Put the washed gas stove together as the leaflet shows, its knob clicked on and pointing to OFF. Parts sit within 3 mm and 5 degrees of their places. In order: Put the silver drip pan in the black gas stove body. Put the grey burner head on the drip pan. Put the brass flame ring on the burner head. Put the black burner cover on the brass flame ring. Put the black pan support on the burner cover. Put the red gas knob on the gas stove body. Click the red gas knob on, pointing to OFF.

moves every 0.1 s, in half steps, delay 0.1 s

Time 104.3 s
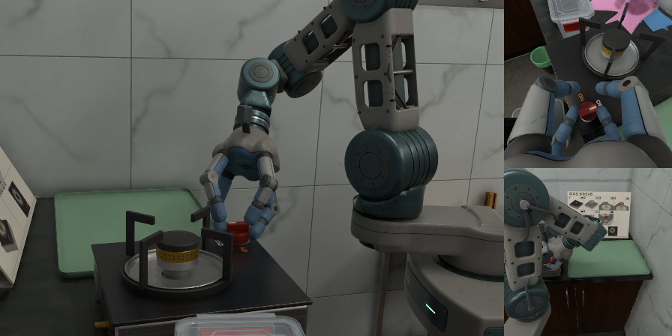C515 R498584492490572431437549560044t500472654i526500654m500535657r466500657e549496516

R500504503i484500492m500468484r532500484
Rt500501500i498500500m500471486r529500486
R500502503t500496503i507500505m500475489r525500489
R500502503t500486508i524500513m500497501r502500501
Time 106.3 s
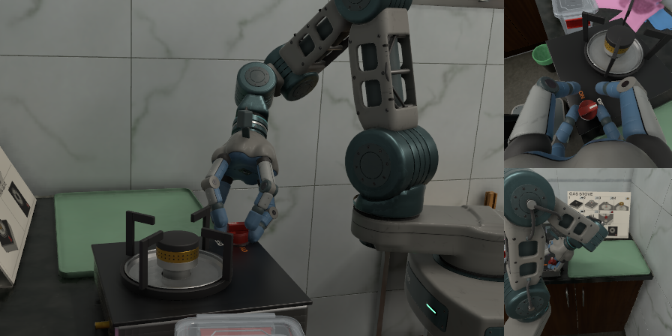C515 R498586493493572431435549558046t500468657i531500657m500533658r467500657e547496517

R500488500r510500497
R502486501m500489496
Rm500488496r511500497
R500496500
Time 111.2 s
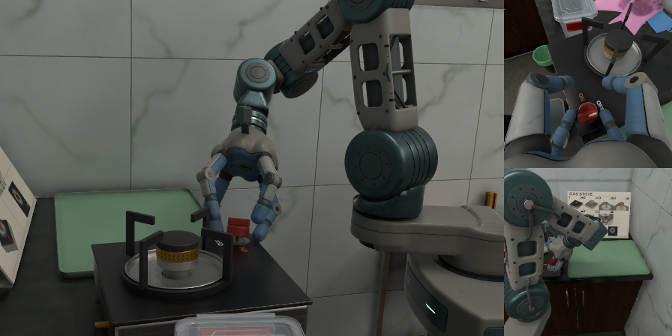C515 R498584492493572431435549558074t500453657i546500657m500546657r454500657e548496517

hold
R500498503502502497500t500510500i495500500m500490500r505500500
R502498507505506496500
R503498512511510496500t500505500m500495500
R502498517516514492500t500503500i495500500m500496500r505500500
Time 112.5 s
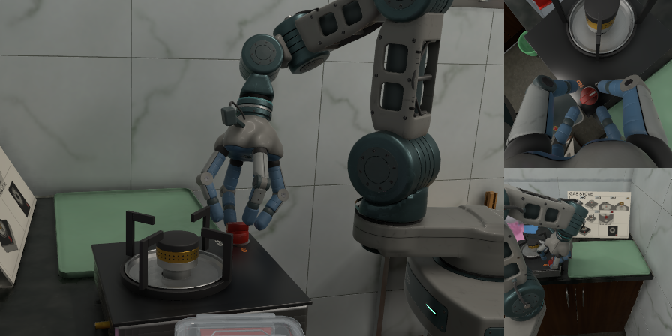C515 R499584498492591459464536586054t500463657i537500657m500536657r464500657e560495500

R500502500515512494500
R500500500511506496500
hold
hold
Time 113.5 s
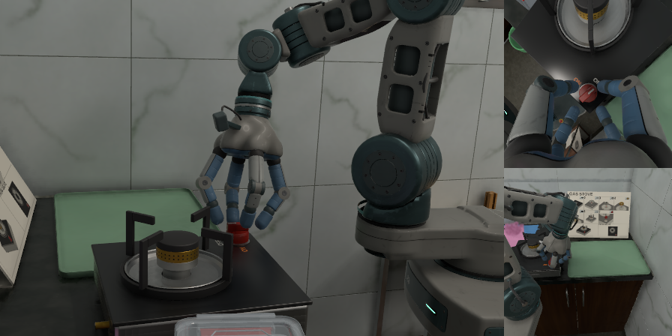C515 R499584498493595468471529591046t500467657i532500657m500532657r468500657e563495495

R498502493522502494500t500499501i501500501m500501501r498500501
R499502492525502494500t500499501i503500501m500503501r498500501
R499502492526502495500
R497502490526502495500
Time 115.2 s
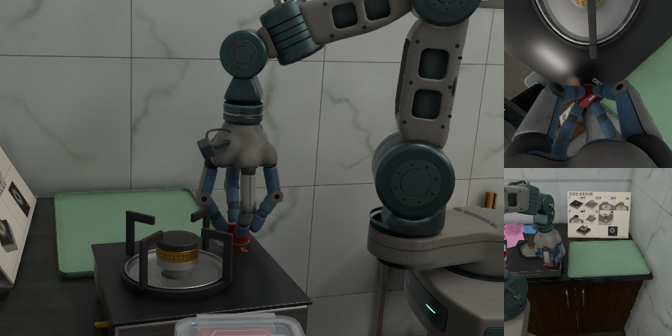C515 R499585496500600500475500597019t500481659i525500659m500519658r475500659e565495488

Rt500514490i473500484m500479486r526500485
Rt500519486i464500477m500472478r536500477
Ri465500478m500472480r534500479
Rt500518489i466500479
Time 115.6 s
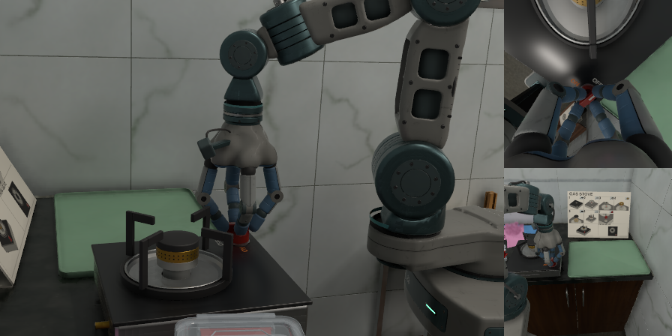C515 R499586496500600500475500597015t500483655i523500657m500517655r477500657e565495488

hold
Rt500512493i465500477m500480486r535500478
hold
Rm500480487
R500496500i465500478
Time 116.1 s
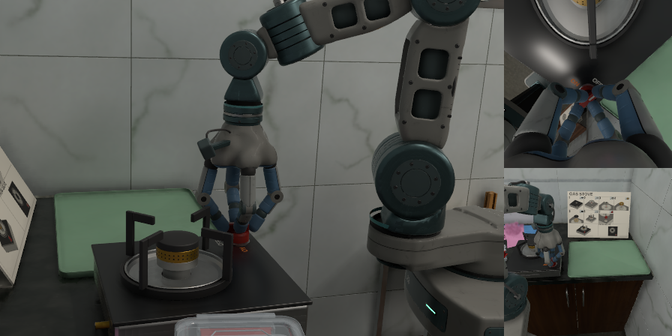C515 R499586496500600500475500597006t500487653i523500657m500512653r477500657e565495488

R500492500
R500488500502496501500
R500484500500494500500t500511494m500481487r535500477e506500492
R500482500500492500500
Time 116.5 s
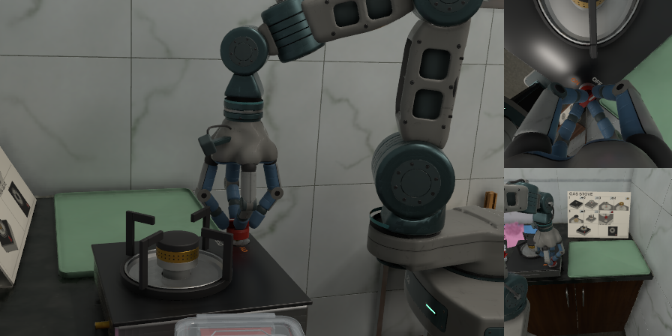C515 R499583496500600500473500596006t500487653i523500657m500512653r477500657e566495487

R500482500500490500500
R502484501500490500500
R499488502500494500500
R500494500501496498500i464500477m500482488
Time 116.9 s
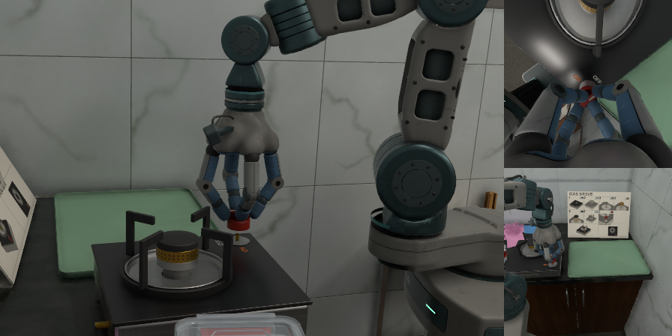C515 R499580496500600500467500595006t500487653i523500657m500512653r477500657e568495487

R500498500
R500500500500500500500
hold
Rt500510495i464500476m500482489
hold
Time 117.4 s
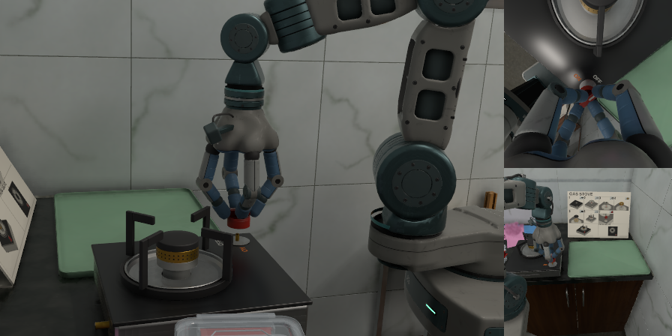C515 R499580496500600500467500594007t500487653i523500657m500512653r477500657e567495487

R500502500
R500506500
R500510500m500483490r536500476
R500512500
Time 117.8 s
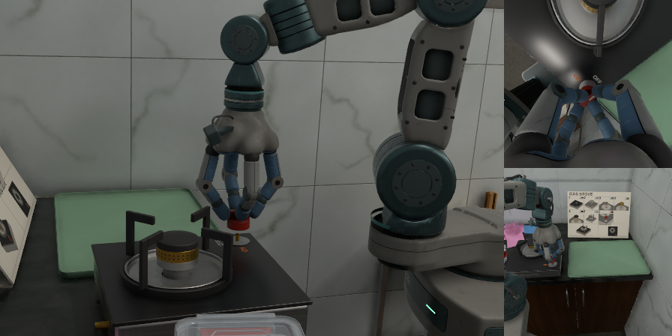C515 R499581496500600500467500594007t500487654i523500657m500512653r477500657e567495487

R500512500
R500510500
R500508500i463500475
R500506500
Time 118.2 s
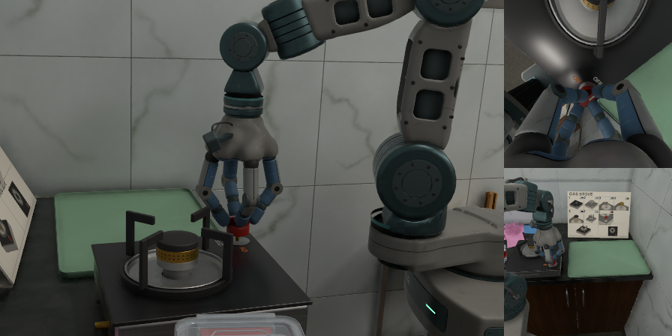C515 R499583496500600500467500594007t500487654i523500657m500512653r477500657e566495487

R500506500
R500506500
Rt500509495i463500474m500484490r537500475
hold
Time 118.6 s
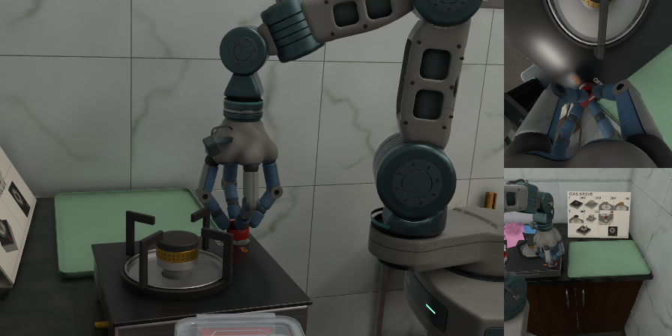C515 R498584496500600500467500594007t500487654i523500657m500512653r477500657e566495487

hold
R500504500t500509496m500484491
R500510500m500485491r537500474
R502514501
R502514501
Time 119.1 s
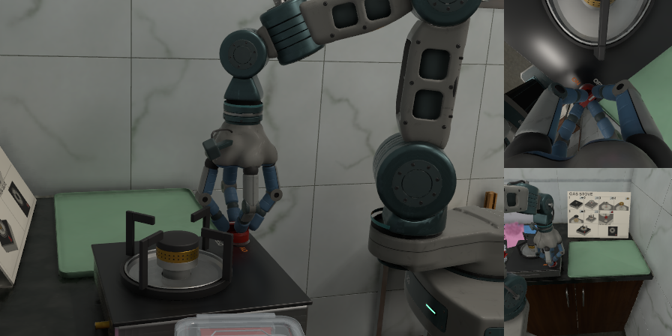C515 R499586496500600500467500594007t500487654i523500657m500513653r477500657e565495487

R502516501i462500473
R500522500t500508496m500485492
Rt500514491i466500479m500478484r534500479
hold
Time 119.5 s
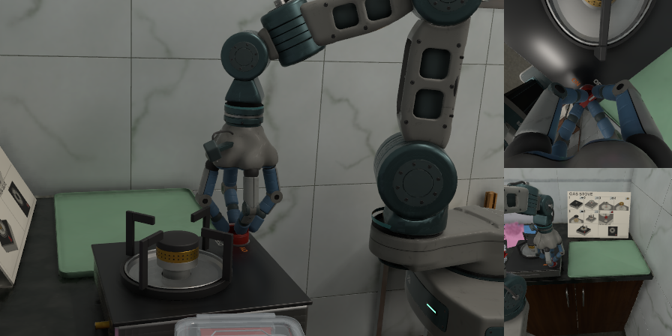C515 R498586496499600500467500594006t500487653i523500657m500512653r477500657e565495487

hold
R502512501
R502506501
R502502501
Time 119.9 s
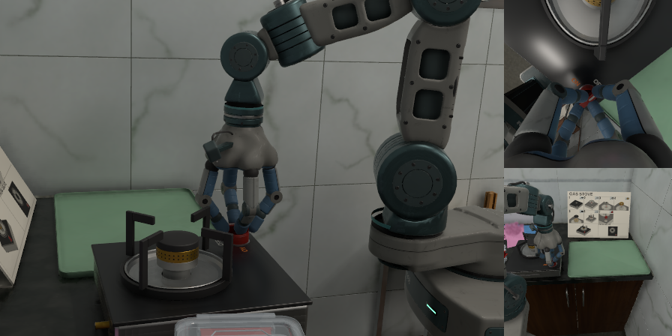C515 R498586496500600500467500594006t500487653i523500657m500512653r477500657e565495487

R502498501
R502496501
R502494501
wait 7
R502496501t500508496i480500490m500487492r520500490
R502500501t500501499i498500499m500499499r502500499
Rt500498500i502500500m500502500r498500500
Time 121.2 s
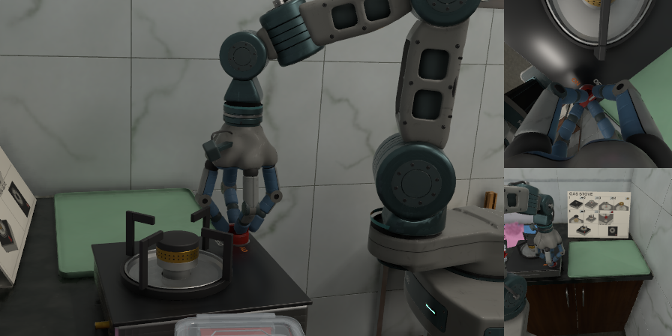C515 R498586496500600500467500594007t500487653i524500657m500513653r476500657e565495487

Rt500496500i504500500m500504500r496500500
Rt500488501i509500500m500511501r491500500
R500498500t500473503i522500499m500528503r477500500
Rt500473503m500527503r482500500
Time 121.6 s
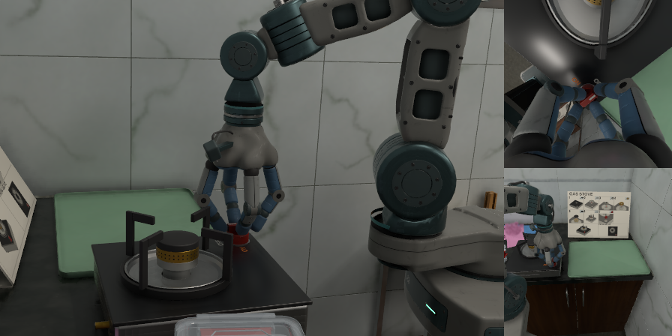C515 R499586496500600500467500594031t500474655i533500657m500524655r467500657e565495487

Rt500481502i513500500m500520503
Ri504500500m500510501
Rt500498501r499500500
hold
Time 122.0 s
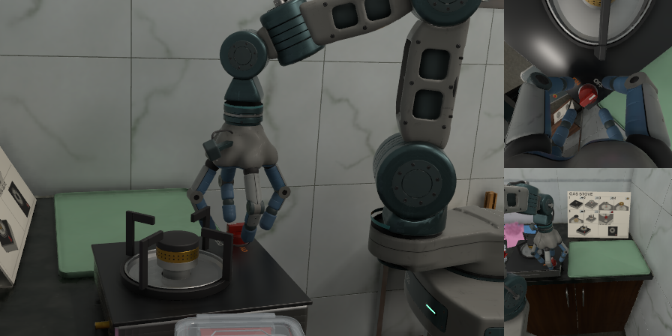C515 R499586496500600500467500594070t500455657i546500657m500544657r455500657e565495487

hold
R500494500
R500486500t500499500
R500474500497502500500
R502460501494504501500
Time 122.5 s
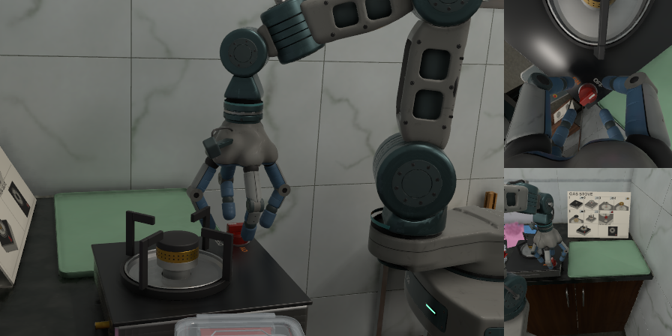C515 R499584496500600500467500594071t500455658i546500657m500545657r455500657e567495487

R500448503489510501500
R499442502485514503500
R499444502480518502500
R500452503476522504500
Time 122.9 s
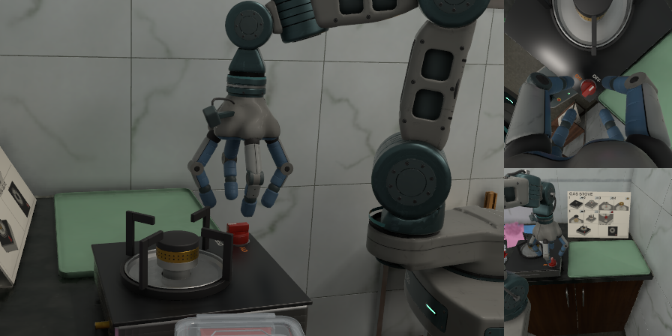C515 R498572495497600492474507596072t500454658i546500657m500545657r455500657e569495487

R501462506475522506500
R502468504477522507500
R502474504477522507500
R502480501475522509500
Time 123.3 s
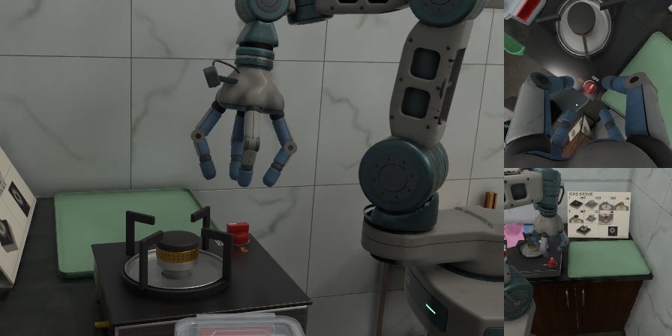C515 R498564496490597477489522597072t500454658i546500657m500545657r455500657e567495489

R502486501477520507500
R502490501481516505500
R502494501486512505500
R500496500490508503500
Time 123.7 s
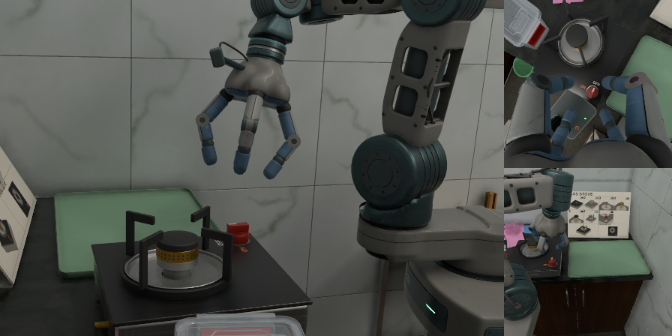C515 R499561496481592466501535594072t500454658i546500657m500545657r455500657e567495490

hold
hold
hold
hold
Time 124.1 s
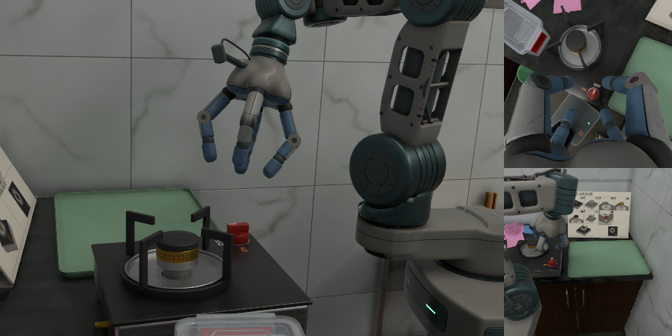C515 R499561496479591464503538593072t500454658i546500657m500545657r455500657e566495490

hold
hold
hold
hold
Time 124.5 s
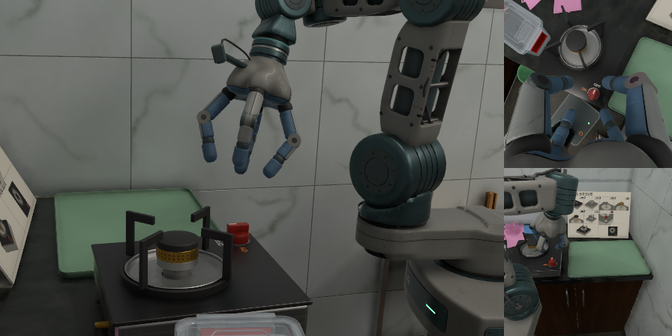C515 R499561496479591463503538593072t500454658i546500657m500545657r455500657e566495491

hold
hold
hold
hold
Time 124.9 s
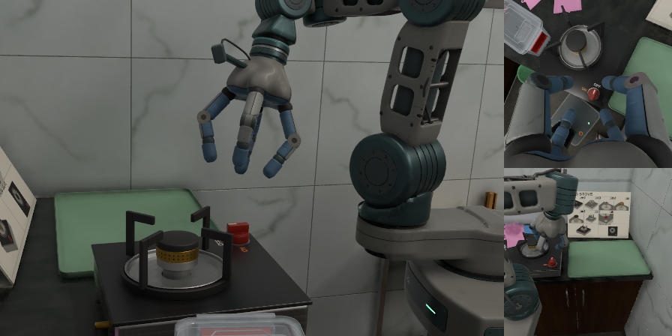C515 R499561496479591463503538593072t500454658i546500657m500545657r455500657e566495491

done
